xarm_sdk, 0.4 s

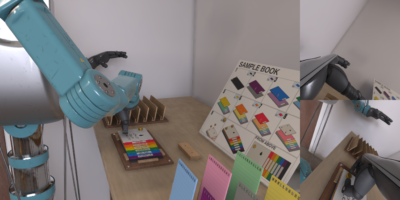R 320 -30 27, 0 0 -100, 15 99 0, 10, tips 17 29 107, 18 65 108, 6 43 74. L 347 293 241, 54 -84 -6, -80 -49 -34, 96, tips 15 12 123, 21 -106 124, 4 -106 125. Base. Camera 151 -943 384, 27 93 -25, 96 -28 -1
right.set_servo_cartesian([320.4, -29.9, 26.5, 179.8, 0.1, 171.5])
right.set_gripper_position(90)
right.move_thumb(17.0, 28.8, 106.5)
right.move_index(17.8, 64.6, 107.9)
right.move_middle(6.3, 43.4, 73.7)
left.set_servo_cartesian([346.7, 292.8, 240.7, -100.1, -69.9, -137.7])
left.set_gripper_position(850)
left.move_thumb(15.1, 11.9, 123.1)
left.move_index(21.2, -105.6, 124.3)
left.move_middle(4.1, -106.2, 125.3)
base.move(0.0, 0.0, 0.0)

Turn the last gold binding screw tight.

right.set_servo_cartesian([318.8, -30.5, 26.6, 179.8, 0.1, 169.6])
right.set_gripper_position(20)
right.move_thumb(18.0, 33.7, 106.5)
right.move_index(18.3, 58.5, 107.9)
right.move_middle(6.3, 43.6, 73.5)
left.set_servo_cartesian([346.8, 292.8, 240.7, -100.1, -69.9, -137.7])
base.move(-0.2, -0.1, 0.0)
